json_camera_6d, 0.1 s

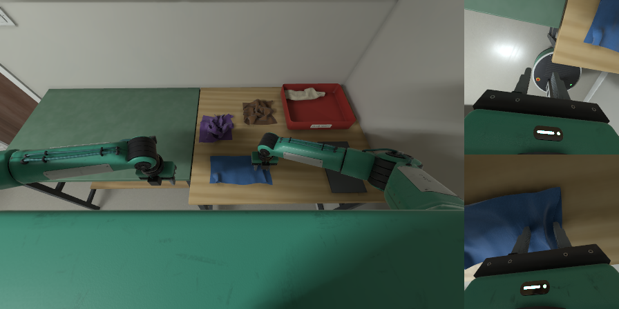R 142 65 882, 0 50 87, 100 0 0, 46. L -244 100 674, -1 50 87, 100 0 1, 41. Base. Head 0 60. Camera 815, 0 -50 -87
{"right": {"position": [0.142, 0.065, 0.882], "rotation": [0.000, -0.868, 0.496, 1.000, 0.000, -0.001], "gripper": 0.046}, "left": {"position": [-0.244, 0.100, 0.674], "rotation": [-0.006, -0.867, 0.498, 1.000, -0.001, 0.010], "gripper": 0.041}, "base": [0.000, 0.000, 0.000], "head": [-0.001, 1.046]}

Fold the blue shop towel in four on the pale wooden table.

{"right": {"position": [0.139, 0.058, 0.872], "rotation": [0.000, -0.869, 0.496, 1.000, 0.000, -0.001], "gripper": 0.046}, "left": {"position": [-0.244, 0.100, 0.674], "rotation": [-0.006, -0.867, 0.499, 1.000, 0.000, 0.011], "gripper": 0.041}, "base": [0.000, 0.000, 0.000], "head": [0.001, 1.046]}
